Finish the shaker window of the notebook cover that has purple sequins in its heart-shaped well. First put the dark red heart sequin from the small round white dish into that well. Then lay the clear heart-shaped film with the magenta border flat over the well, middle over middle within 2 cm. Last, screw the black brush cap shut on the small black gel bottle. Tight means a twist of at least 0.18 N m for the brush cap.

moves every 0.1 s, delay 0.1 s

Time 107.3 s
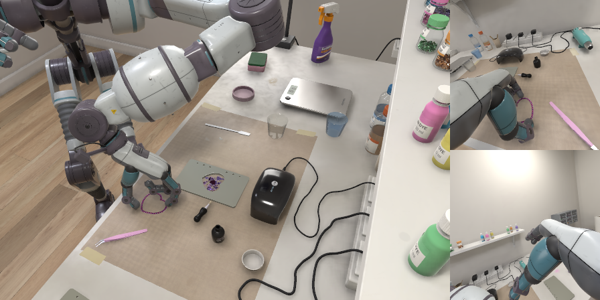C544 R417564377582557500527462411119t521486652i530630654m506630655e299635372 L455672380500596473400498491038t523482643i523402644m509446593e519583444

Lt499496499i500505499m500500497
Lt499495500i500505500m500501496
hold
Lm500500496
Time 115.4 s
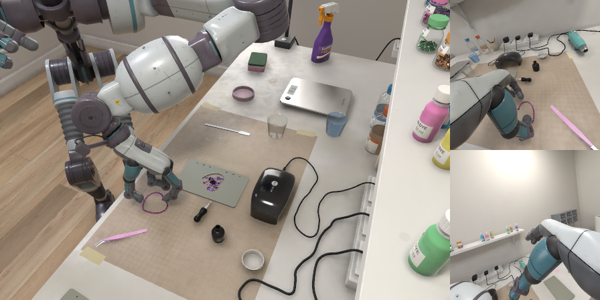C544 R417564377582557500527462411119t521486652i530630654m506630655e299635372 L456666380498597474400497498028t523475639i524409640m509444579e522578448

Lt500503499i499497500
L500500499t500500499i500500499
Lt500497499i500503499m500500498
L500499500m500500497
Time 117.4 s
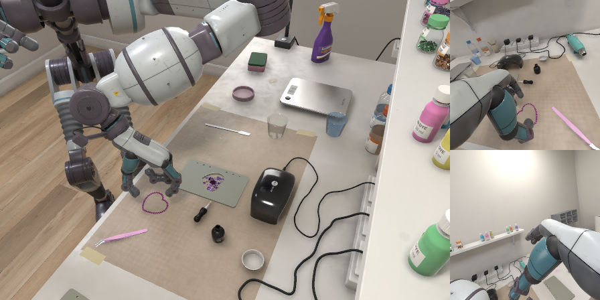C544 R417564377582557500527462411119t521486652i530630654m506630655e299635372 L456665381498597474400497497038t522482643i522401645m509446593e521576448

L500510499
hold
L500500500500499500500
hold
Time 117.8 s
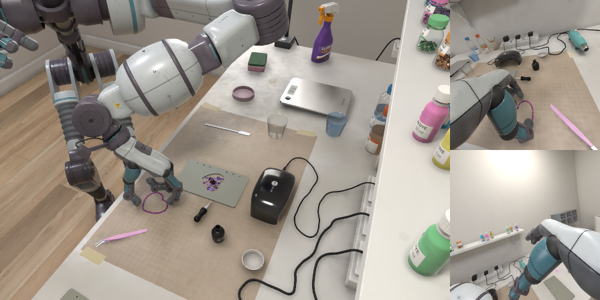C544 R417564377582557500527462411119t521486652i530630654m506630655e300635371 L456670380498597474400497496038t522482643i522401645m509446593e521580446

L500500500
hold
L499502500
L500503500
L500504500
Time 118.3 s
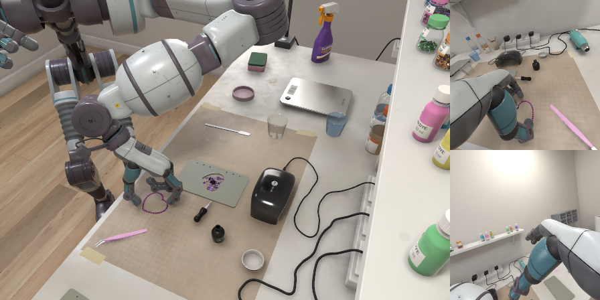C544 R417564377582557500527462411119t521486652i530630654m506630655e300635371 L456670380498597474400497495038t522482643i522401645m509446593e521580446

L500504500
L500504500
L500504500
L500505500
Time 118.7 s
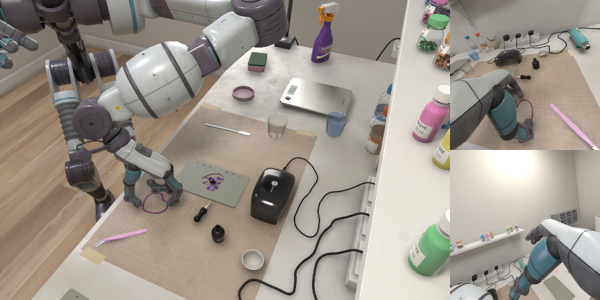C544 R417564377582557500527462411119t521486652i530630654m506630655e300635371 L456671380498597474400497495038t522482643i522401645m509446593e521580445

L500505500
L500500500
hold
hold
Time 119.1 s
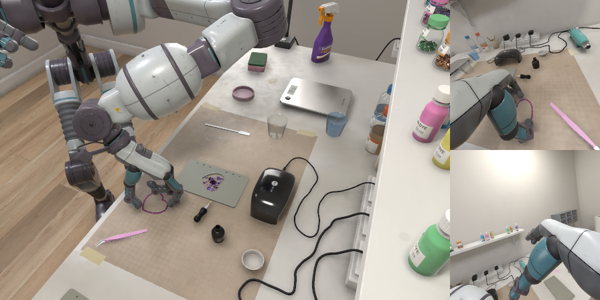C544 R417564377582557500527462411119t521486652i530630654m506630655e300635371 L456672380499597474400497495038t522482643i522402644m509446593e520581445

hold
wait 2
L500503500
L500506500
L500509500
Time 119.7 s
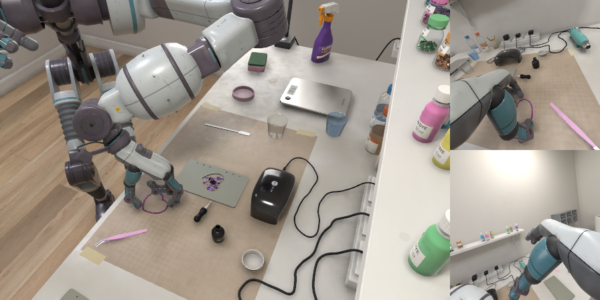C544 R417564377582557500527462411119t521486652i530630654m506630655e300635371 L456672380499597474400497495038t522482643i522402644m509446593e520581445

L499511500i500500501
L500512500
hold
hold
Lt501497494i501505494
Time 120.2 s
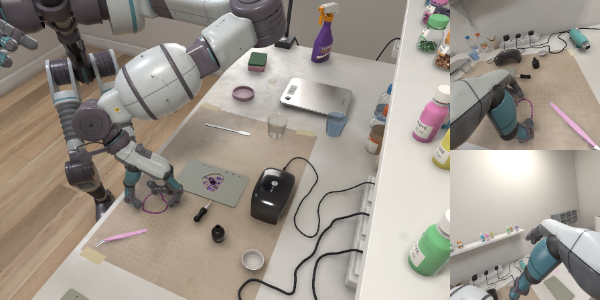C544 R417564377582557500527462412119t521486652i530630654m506630655e300635371 L456672380499596474400498495038t523482643i523401644m509446593e520581445

Lt500497498i500503500
Lt499496499i500505499m500500497
Lt499495500i500505500m500501496
hold
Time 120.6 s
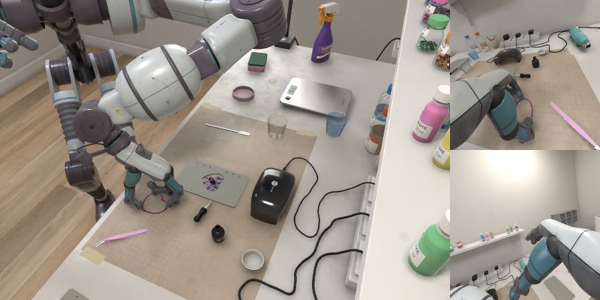C544 R417564377582557500527462411119t521486652i530630654m506630655e300635371 L456673380499597474400498495034t524480640i523405641m509446591e520581445

Lm500500496
Lm500500496
hold
Lm500500496
